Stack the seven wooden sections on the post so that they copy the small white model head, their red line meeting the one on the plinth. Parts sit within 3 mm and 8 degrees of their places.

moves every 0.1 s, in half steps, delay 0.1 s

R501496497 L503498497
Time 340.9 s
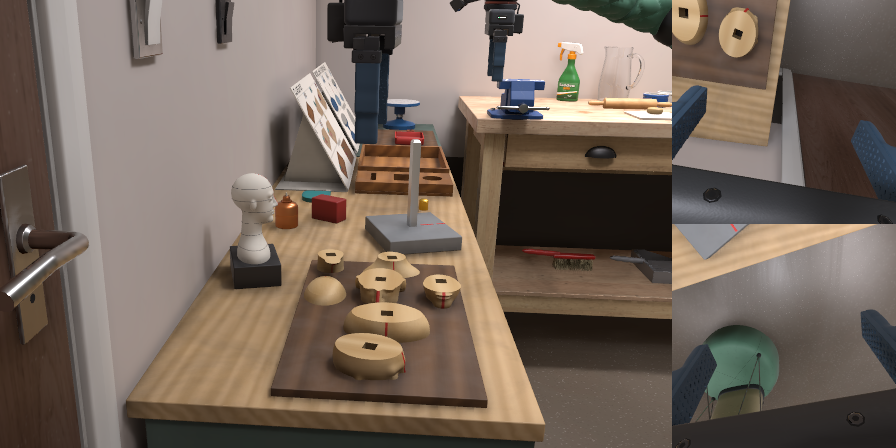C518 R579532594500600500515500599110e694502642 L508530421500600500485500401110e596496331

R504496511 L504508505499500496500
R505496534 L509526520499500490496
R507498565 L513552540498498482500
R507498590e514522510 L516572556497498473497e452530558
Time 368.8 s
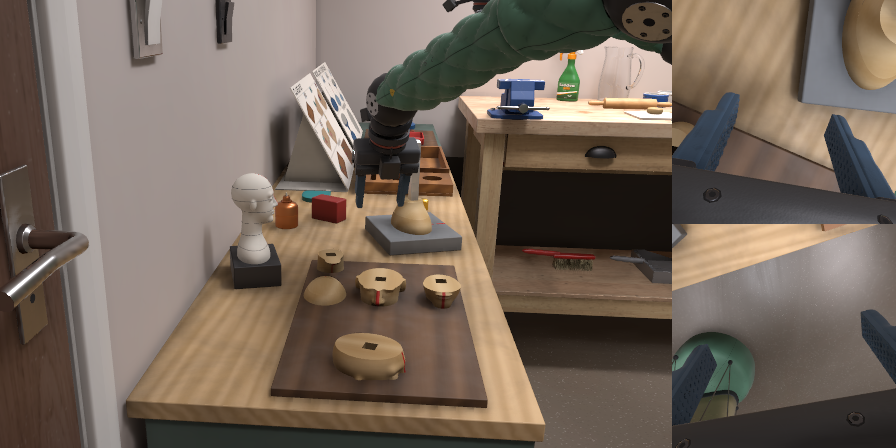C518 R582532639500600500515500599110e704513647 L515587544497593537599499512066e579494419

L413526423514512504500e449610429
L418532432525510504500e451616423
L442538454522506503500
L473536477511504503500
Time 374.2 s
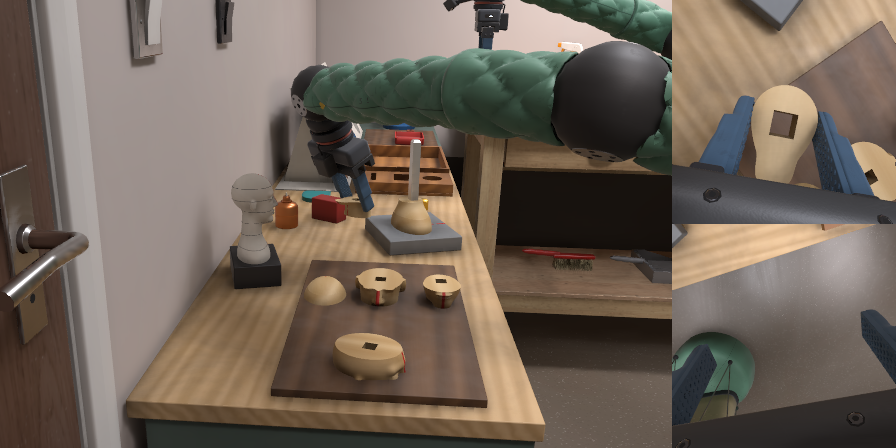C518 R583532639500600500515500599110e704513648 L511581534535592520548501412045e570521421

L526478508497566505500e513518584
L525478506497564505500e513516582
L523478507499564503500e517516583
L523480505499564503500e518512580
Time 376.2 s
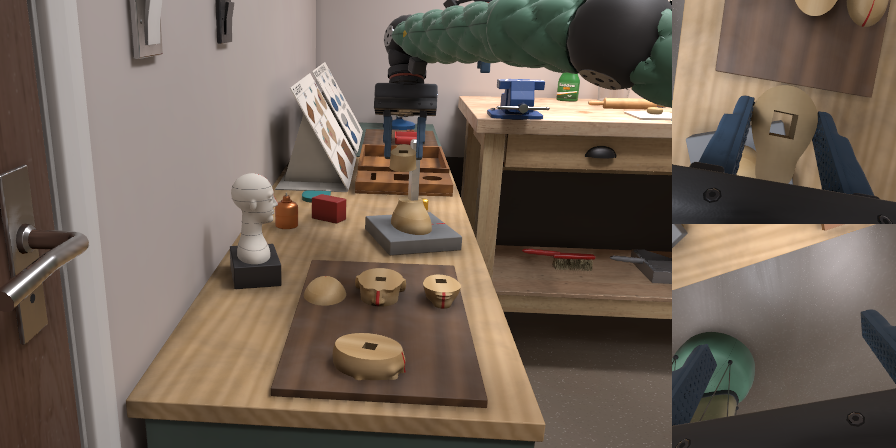C518 R583532639500600500515500599110e704513647 L530562545491592461403501524045e583504448

L517478513494566502500e509486508
L516478516495566504500e508486504
L518476517495564504500e506486500
L522478520495564504500e506486498
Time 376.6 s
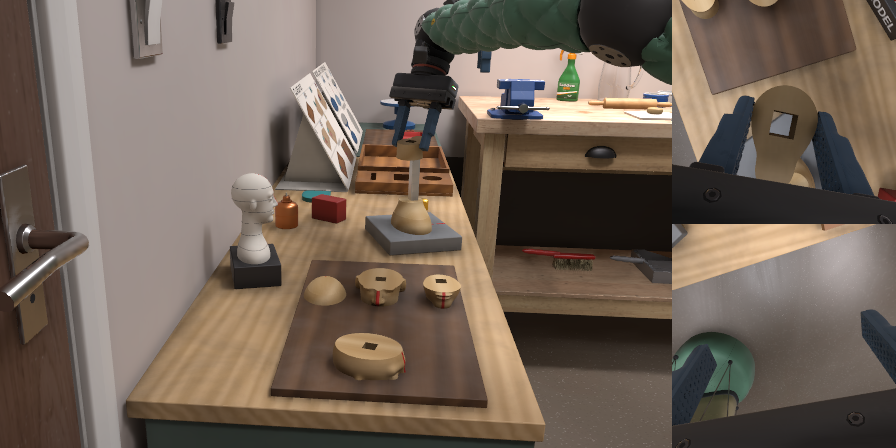C518 R583532639500600500515500599110e704513647 L533558549471590466424501565045e584498445

L530476526496566506500e505486496
L536474532497564505500e505486496
L549474540497558505500
L560474547499550504500
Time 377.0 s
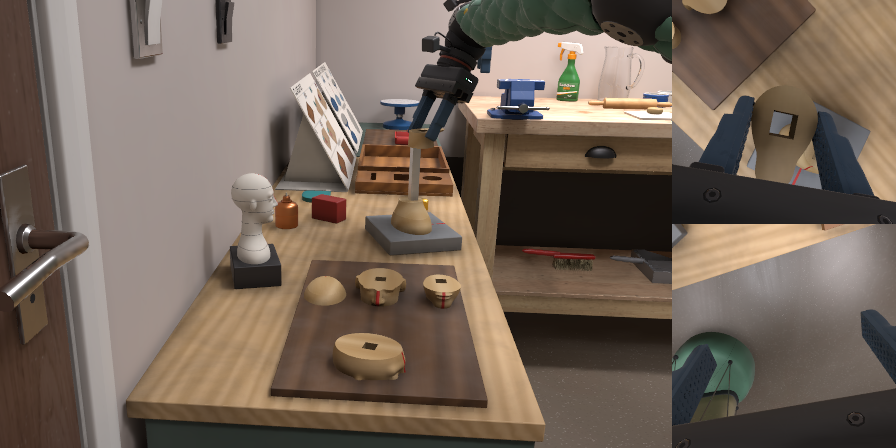C518 R583532639500600500515500599110e704513647 L540553556455587480461501592045e586491442

L559482544499532503500
L544486530500514500500
L525492517
hold
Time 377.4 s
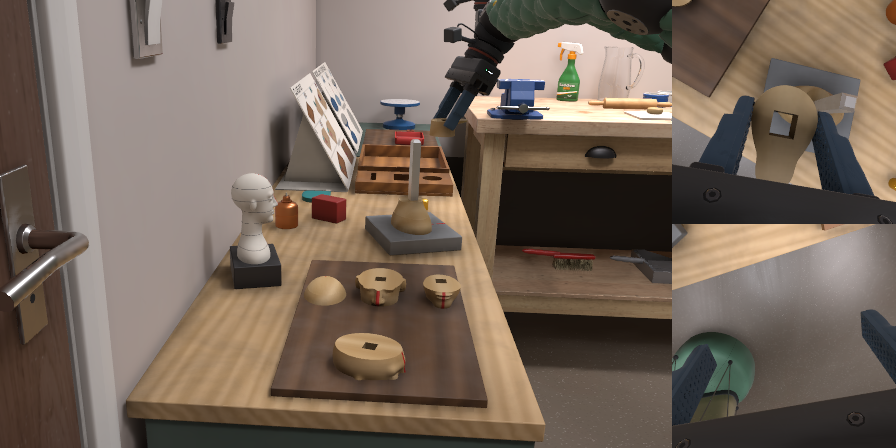C518 R583532639500600500515500599110e704513647 L550551563452587487476501597045e588490444

L501496497500500500500
L501496496
L500496500
L485502513e505518534
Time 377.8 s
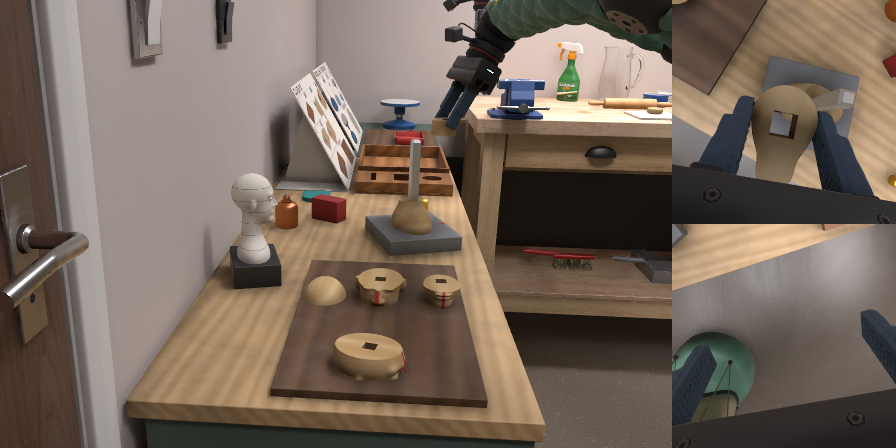C518 R583532639500600500515500599110e704513647 L549551563452587487476501597045e588490444

L470506529
L455510542499502503500
L450510546
L458506539
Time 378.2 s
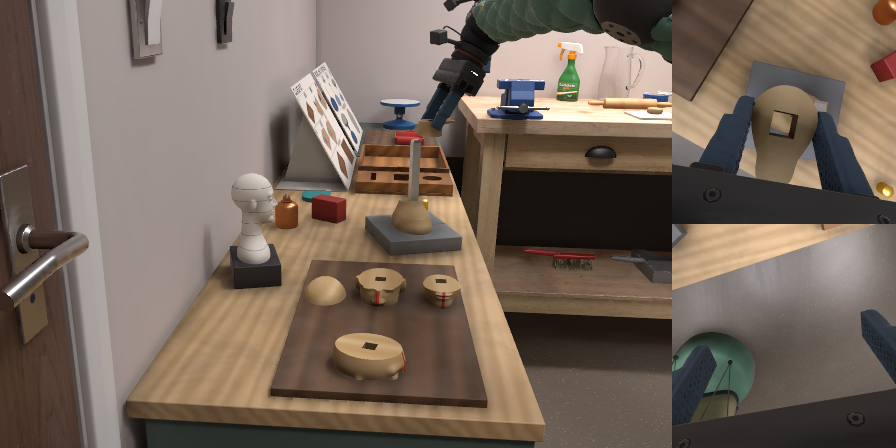C518 R583532639500600500515500599110e704513647 L540554573452587487476502597045e589495454

L471502527
L487502511
L496504501
L501508497
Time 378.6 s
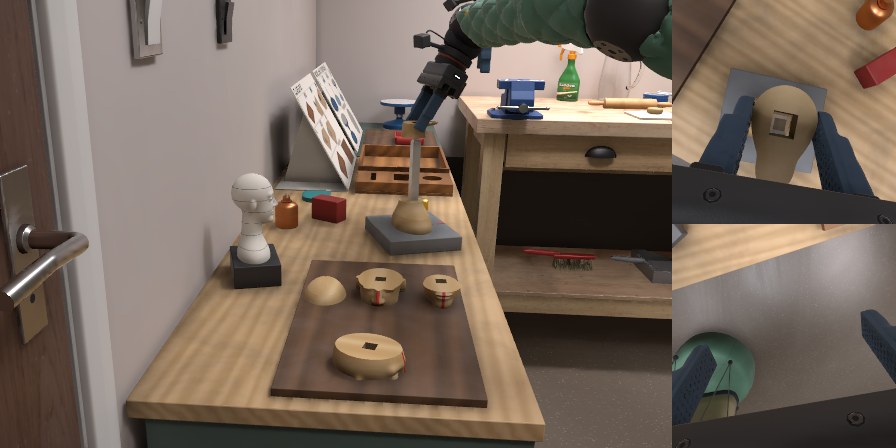C518 R583532639500600500515500599110e704513647 L537555576451586487476501597045e590498458

L501514497e503520522
L503522497e501522523
L503530497e498526520
L501550497
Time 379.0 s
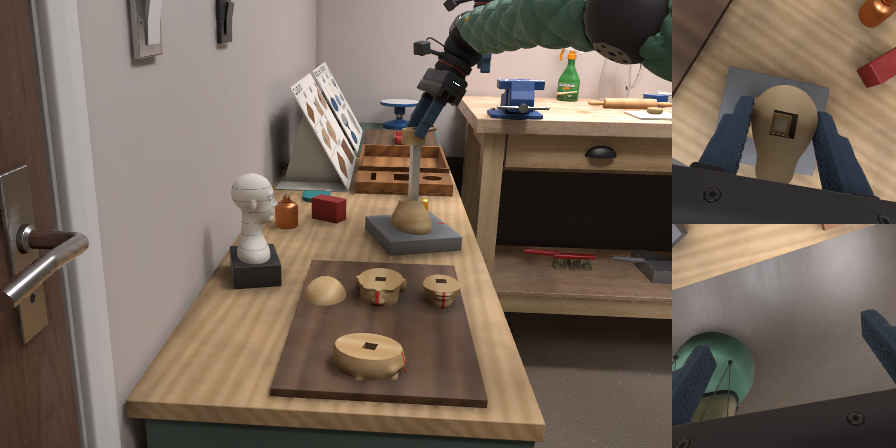C518 R583532639500600500515500599110e704513647 L537560576451586487476501597045e590500458

L501566497
L501584497
L501588497e491556522
L501576497
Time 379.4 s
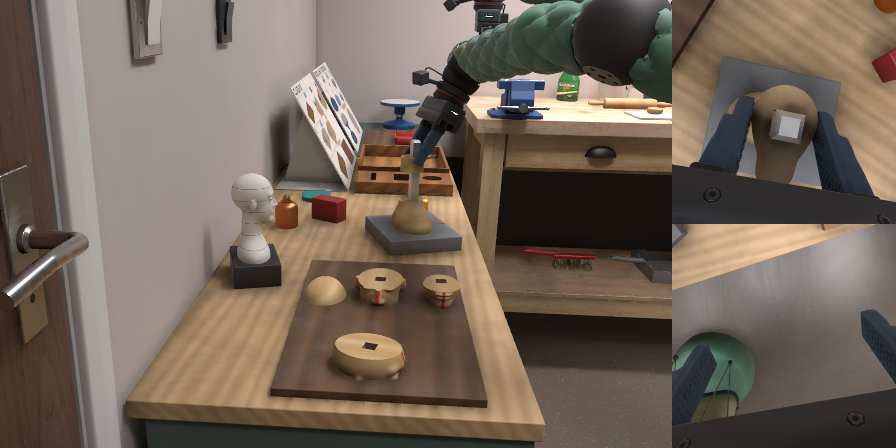C518 R583532639500600500515500599110e704513647 L537576576451586487476501597045e587508459

L501556496
L501538496
L501524496
L501512497
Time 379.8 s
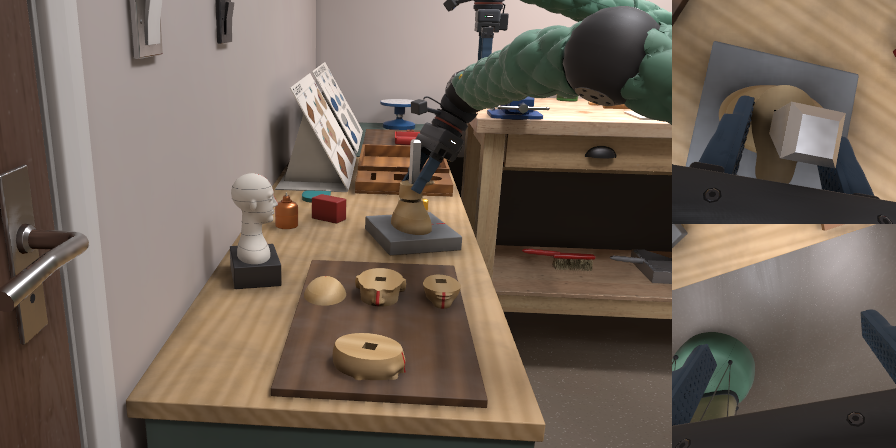C518 R583532639500600500515500599110e704513647 L537586576451586487476501597045e585512459

L501502497500500500518
hold
hold
hold
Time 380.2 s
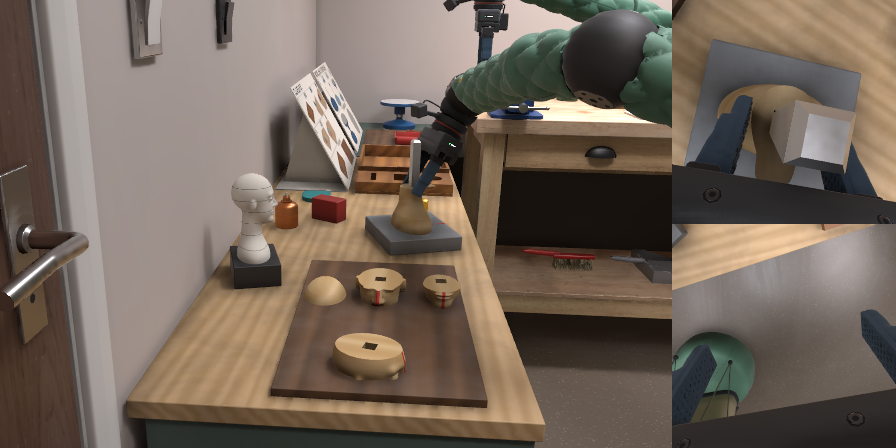C518 R583532639500600500515500599110e704513647 L537587576451586487476501597063e585513460

hold
hold
L517478501
L532458502
L554440492501494497500e514472510
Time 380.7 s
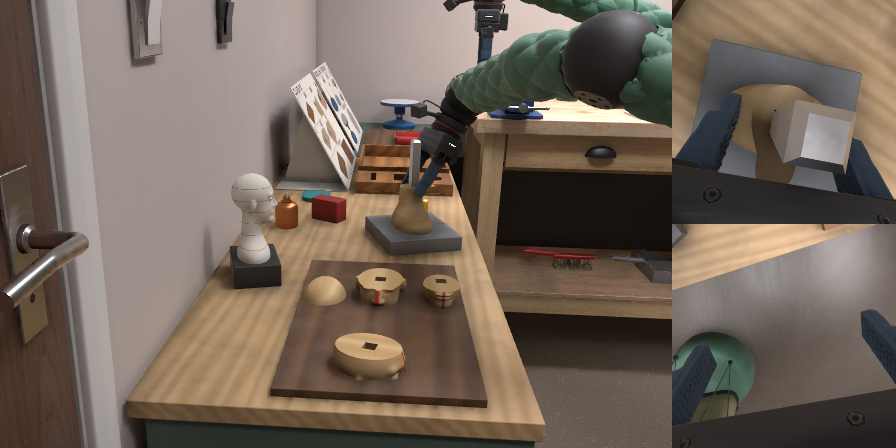C518 R583532639500600500515500599110e704513647 L539585576451586487476501597063e586511459

L567436473502484493503e511466494
L565462436504472488500e491478467
L551494401508460485504e470498436
L535518379509454482500e460512416
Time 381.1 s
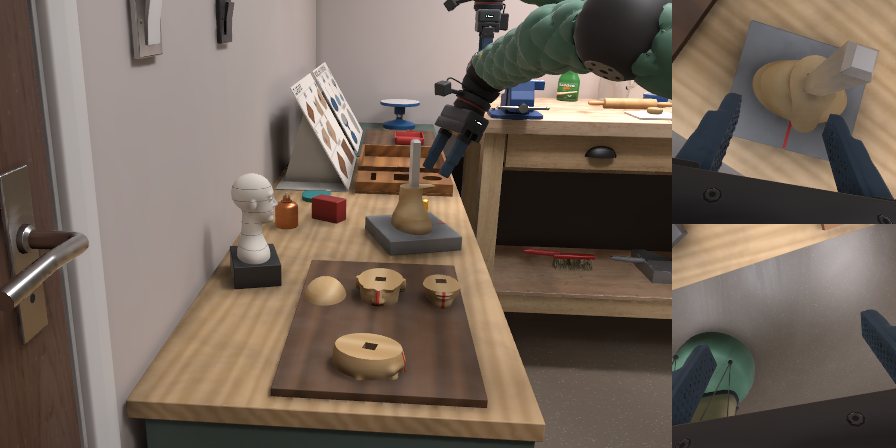C518 R583532639500600500515500599110e703513647 L551576568458589483463501593067e584503449

L526524375509452482500e460520410
L519526380511452482500e460528406
L515524379513452483503e463528394
L504524379516452484500e465532389
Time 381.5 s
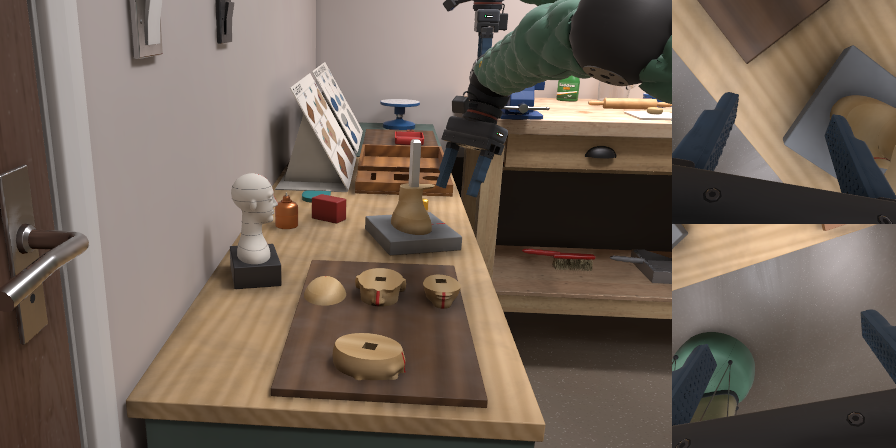C518 R583532639500600500515500599110e704513647 L555581543475595479435500576070e576505426

L496524381516452484500e471532387
L487526384516452486500e477536386
L478526385517450488504e482538384
L467522389518452490500e488542382
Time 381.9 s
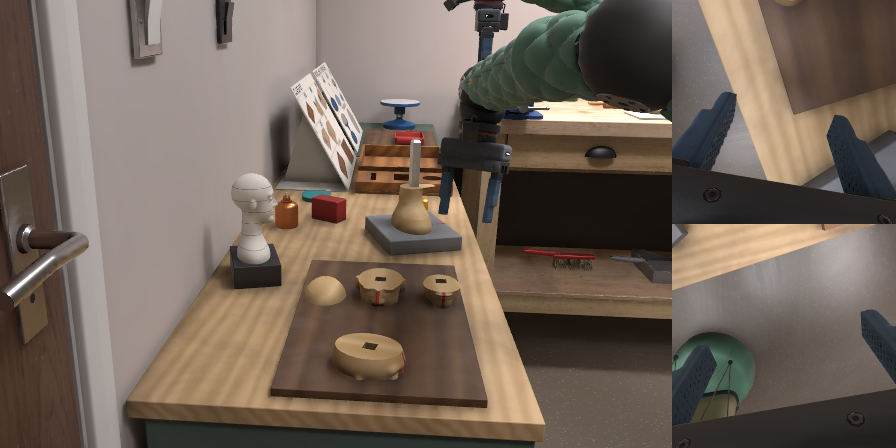C518 R583532639500600500515500599110e704513647 L552587516492599486411500546074e571509400

L461522391518454492500e495540384
L458528398517458494500e500540392
L460530412516462497500e503538413
L472534440510474499500
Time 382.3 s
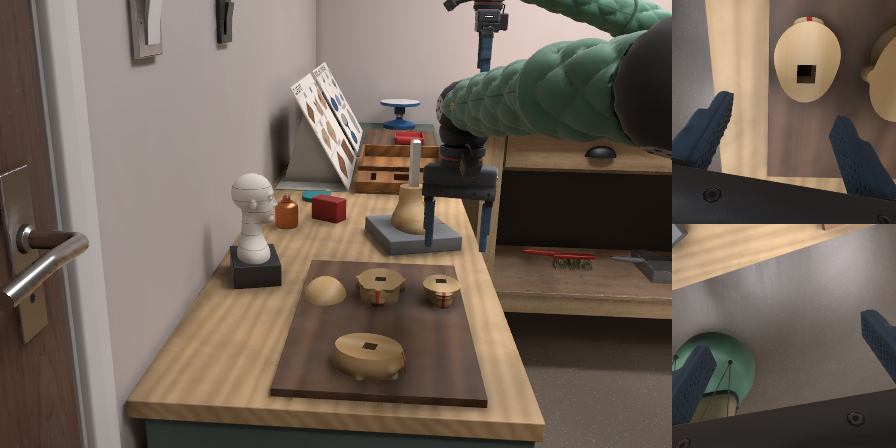C518 R583532639500600500515500599110e704513648 L545592498499600496402500520074e571515375

L485534467506486500500
L496524489502494499500
hold
hold
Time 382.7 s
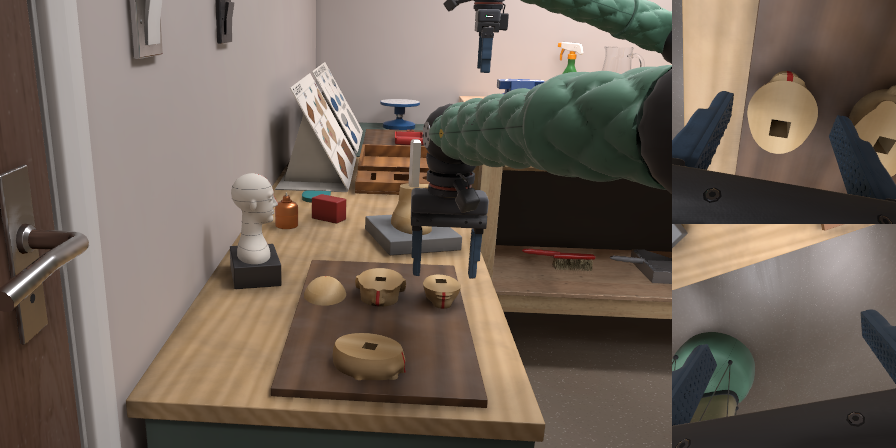C518 R583532639500600500515500599110e704513648 L541598492500600500400500510074e571519371

hold
L501504502500496500500
L501514508501492502500
L502524512
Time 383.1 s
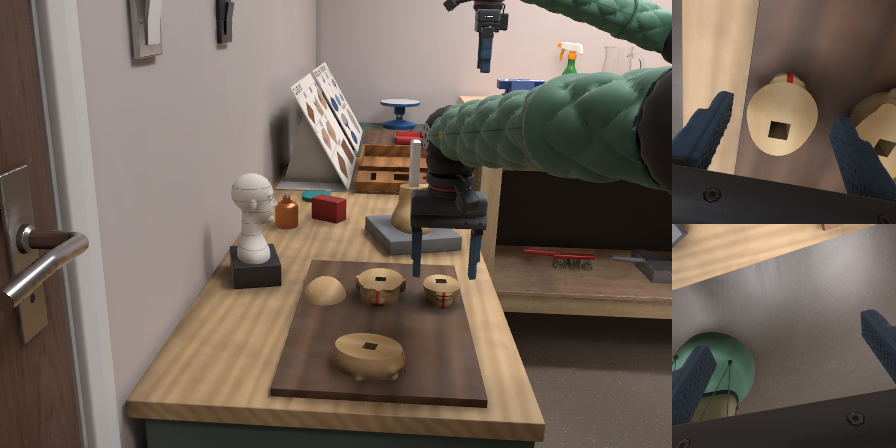C518 R583532639500600500515500599110e704513648 L541599492500600500400500508074e571520372

L503526514
L503524508
L501516504
L501508497
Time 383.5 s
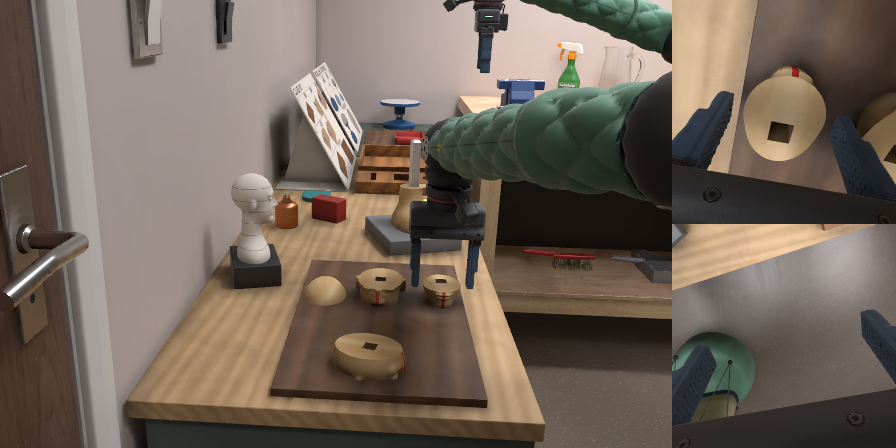C518 R583532639500600500515500599110e704513647 L541605495500600500400500506074e569523374

L501500497
hold
L502496499500500500480
hold
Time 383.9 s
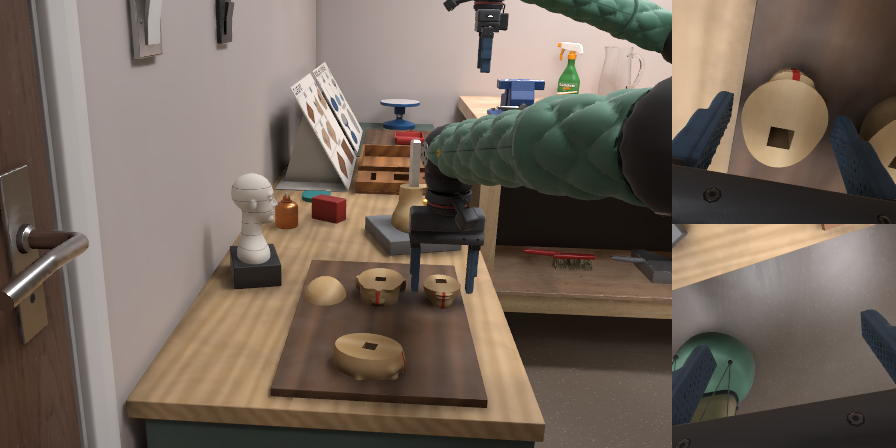C518 R583532639500600500515500599110e704513648 L541605495500600500400500506074e569523374

hold
hold
hold
L501498497500500500495
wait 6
L501478497500500500490e499492511
L500456500500498500500e501484510
